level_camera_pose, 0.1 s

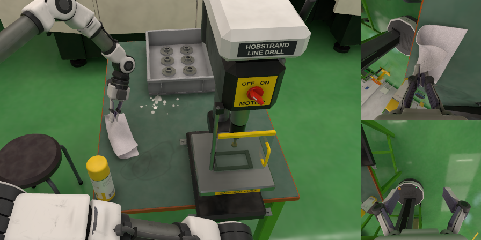R 71 684 188, 0 100 0, 9 0 -100, 96. L -258 925 891, -23 85 -48, 85 41 33, 2. Camera 1732, 0 72 69, 100 0 0
R518671297500600500509500400096 L436731473477585452585541533002

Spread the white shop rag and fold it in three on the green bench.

L436733473475582449582546533000
